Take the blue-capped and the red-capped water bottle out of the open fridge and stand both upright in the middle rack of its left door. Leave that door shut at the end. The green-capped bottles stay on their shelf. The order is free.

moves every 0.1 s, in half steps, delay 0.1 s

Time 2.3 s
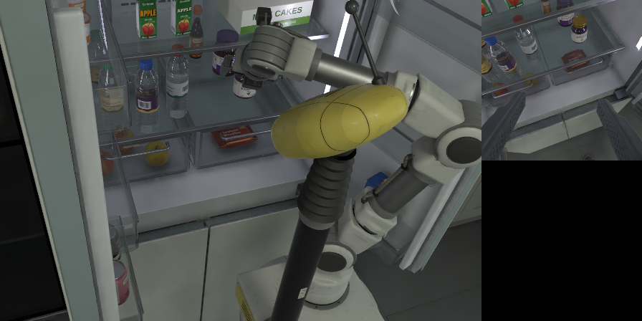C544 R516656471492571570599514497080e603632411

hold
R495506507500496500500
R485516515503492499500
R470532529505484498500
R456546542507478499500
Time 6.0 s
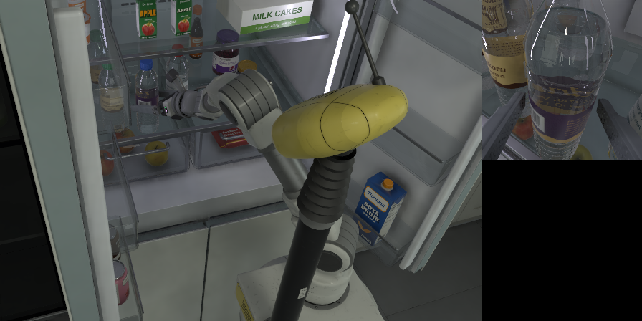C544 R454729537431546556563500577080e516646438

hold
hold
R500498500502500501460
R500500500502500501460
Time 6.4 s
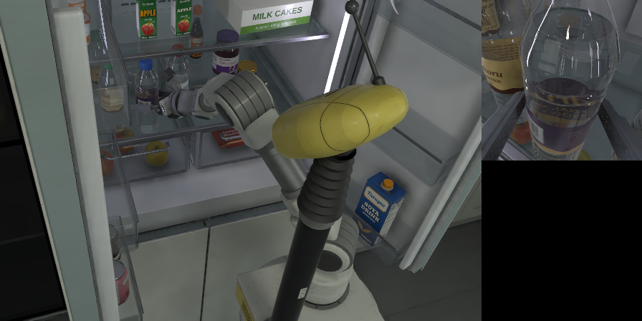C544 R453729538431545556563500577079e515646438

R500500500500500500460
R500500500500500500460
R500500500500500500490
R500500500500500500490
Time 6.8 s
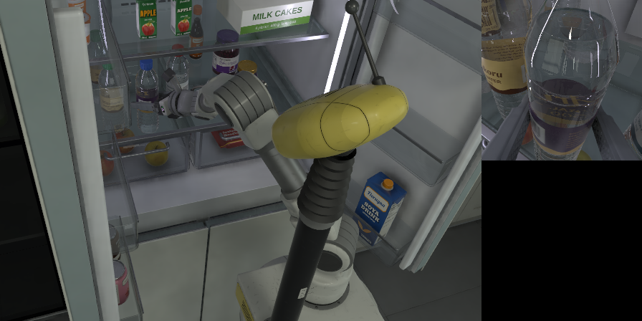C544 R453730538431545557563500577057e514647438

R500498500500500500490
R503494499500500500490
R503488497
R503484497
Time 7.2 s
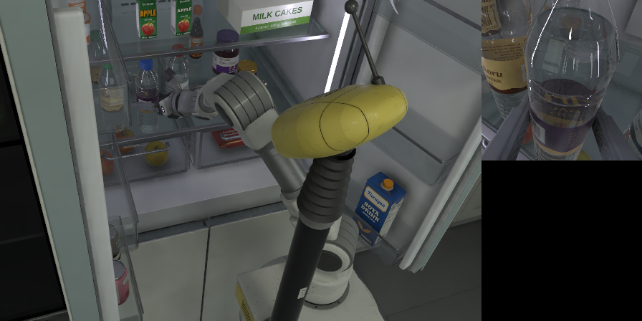C544 R453729538431545557563500577057e515646438

R503484497
R503488497
hold
hold
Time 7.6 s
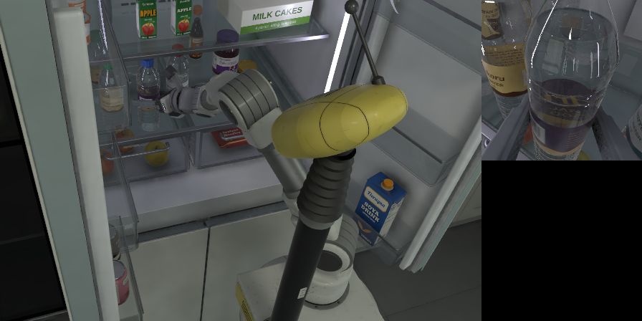C544 R453727537431545557563500577057e517645437

R500496500
R501496498
R511496489
R526498481
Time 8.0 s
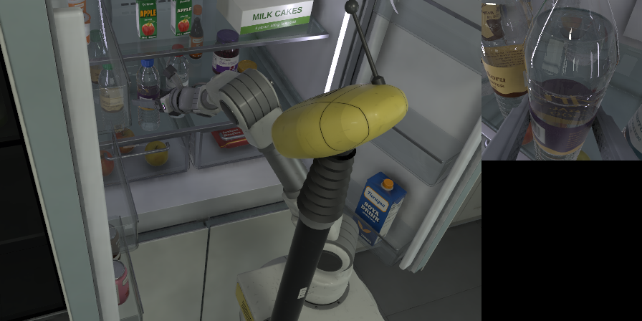C544 R454727537431545556563500577057e517644437

R545496465
R562494452
R572492439500498500500
R575488430500496500500
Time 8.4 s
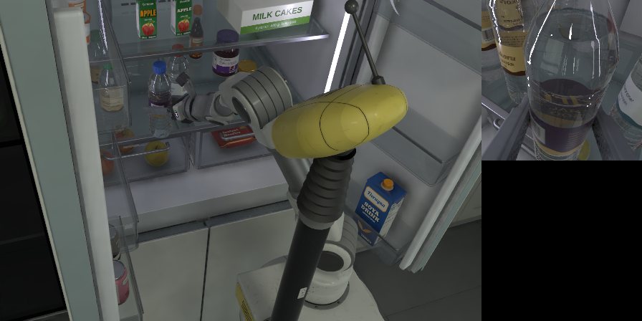C544 R466726527431545556563500578057e525638432

R556468424499488502500
R530444419501480503500
R507424423503474503500
R491416424502468505500
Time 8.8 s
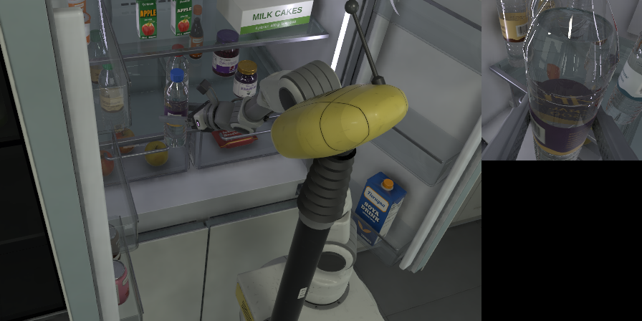C544 R474716511424543548553500585057e548628425

R485410424503466508500
R485412424505468509500
R487412418504468510500
R490412417505468513500e602504491
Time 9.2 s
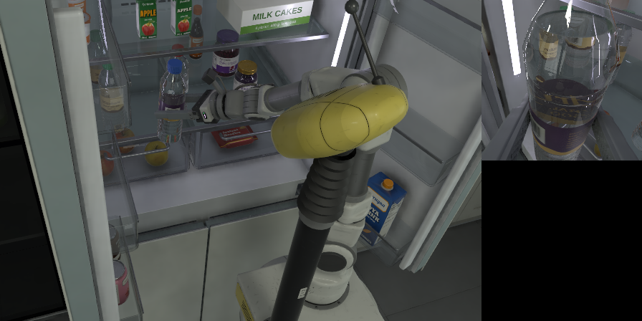C544 R471698495412538530532500595057e572626421

R493414419504468517500e595510497
R494416417503470519500
R495414415503470519500
R497412416503470519500
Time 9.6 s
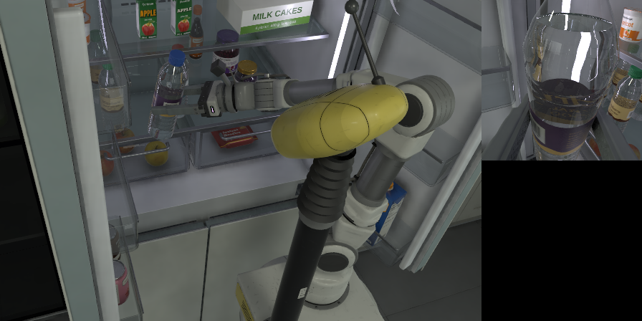C544 R470681477404526510511500599057e590628420

R500412419500470520500
R500412419500470522500
R500418424498474519500e542516509
R502428434499476517500
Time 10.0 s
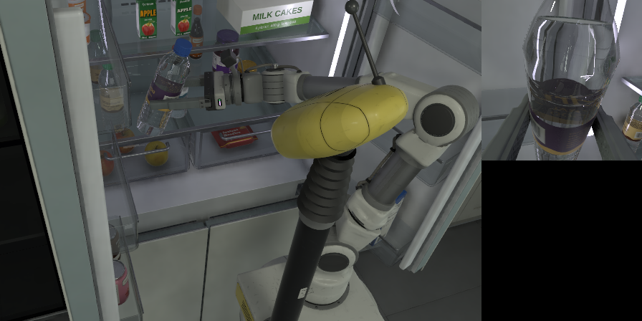C544 R469663460401512490490500599057e601632421

R503446451499482513500
R501462468498488510500
R501480483
hold
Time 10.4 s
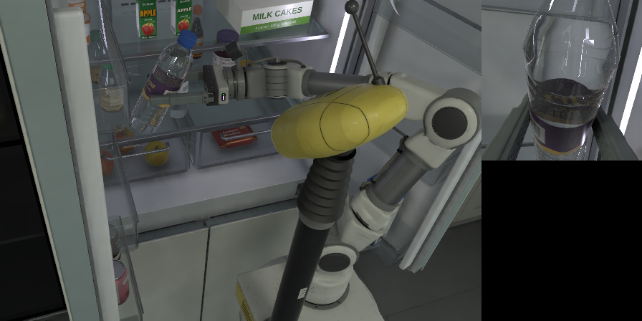C544 R470655453402505481481500598057e604633422

hold
hold
R484500496499500502500
R466502488500500504500
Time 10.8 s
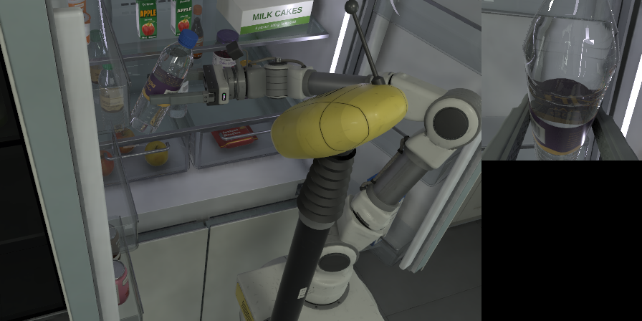C544 R469655452402504481481500598057e603632422

R447506482500500504500
R438508478499500506500
R433508474499500508500
R433510474
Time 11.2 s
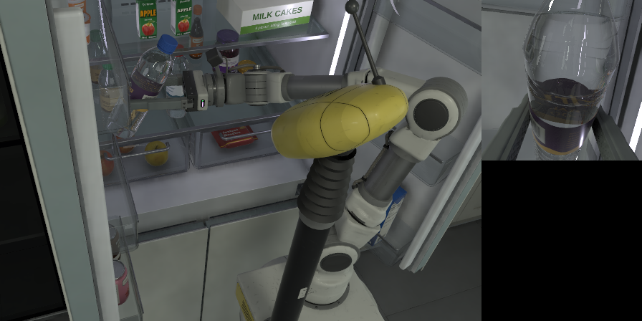C544 R456657448402500480480500598057e591628423

R443518480
R458528486500500496500
R470538489502500486500
R477538492506500476500
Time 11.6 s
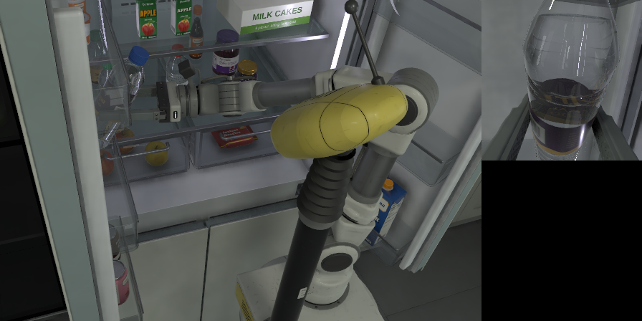C544 R446663444402504480480500598057e579626422

R478534495507498468500
R476528496507500464500
R474530495507500464500
R477536497508500466500
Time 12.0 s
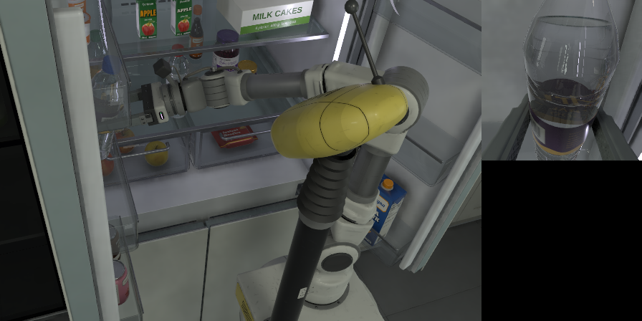C544 R441670443406529480480500598057e575626421

R483542499505502472500
R487544499504502480500
R494542498502500490500
R500540500500500496500
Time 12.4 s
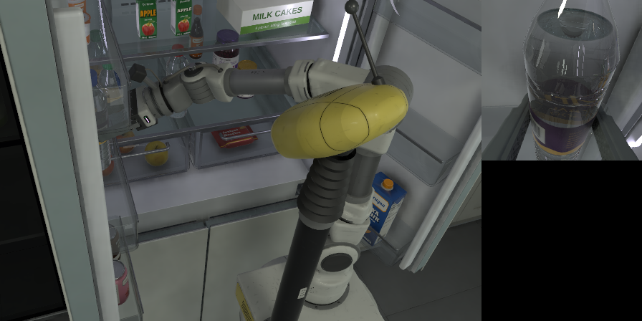C544 R438680443412544482480500598057e568625420

R502530501501500498500
R502520501
R502510501
R502502501
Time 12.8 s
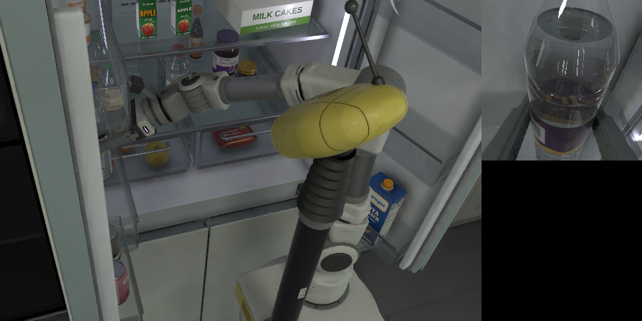C544 R438685443412545482480500598057e566625420

hold
hold
R500500500500500500523
hold
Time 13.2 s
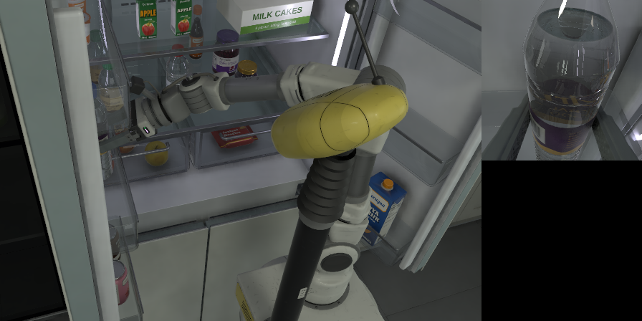C544 R438685443412545482480500598059e566625420

hold
hold
hold
hold
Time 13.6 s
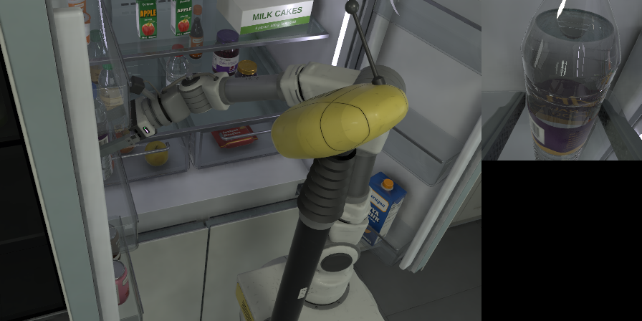C544 R438685443412545482480500598080e566625420

hold
hold
R516500503
R534498506
R562492513e564502512
